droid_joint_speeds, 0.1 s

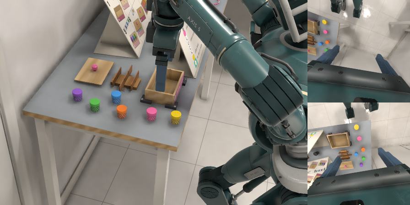R joints 125 29 -96 96 -58 98 -112, 406 -92 346, 0 0 -100, 0 100 0, 110. L joints -20 138 56 98 139 -103 46, 352 223 440, 0 0 -100, 0 100 0, 110. Torso joints 364. Base. Camera 266 1036 1024, 10 -76 -64, -98 -17 5

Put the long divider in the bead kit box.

[0.00, -0.03, 0.00, -0.02, 0.00, 0.00, 0.00, 0.00, -0.01, -0.02, -0.01, 0.00, -0.01, 0.00, -0.01, 0.00, 0.000, 0.031, -0.111, 0.24]
